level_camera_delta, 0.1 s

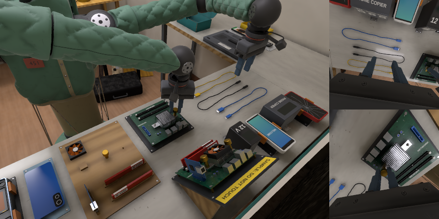R 57 523 514, 0 100 0, -100 0 -2, 18. L 307 414 624, 0 100 0, -81 0 -58, 44. Camera 583, 2 71 70, 100 -3 0

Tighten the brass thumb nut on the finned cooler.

R500495501500553500492 L500500500500500500500
